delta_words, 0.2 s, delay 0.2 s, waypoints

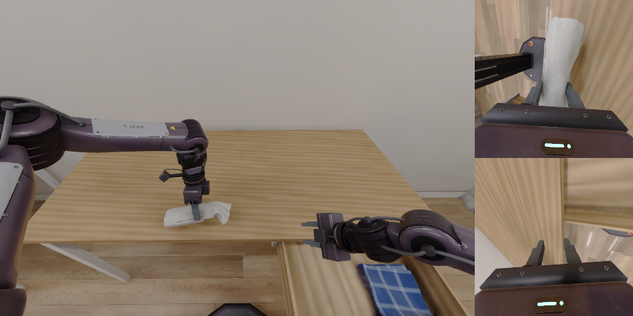R 215 552 221, -34 85 40, 0 42 -91, 38. L -134 558 299, 1 94 -34, -3 34 94, 45. Base. Head 0 45. Camera 1482, 0 71 70, 100 0 0

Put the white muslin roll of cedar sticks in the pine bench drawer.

R right 1 L right 1 tipaway 0 close 1 B496482500 E500500
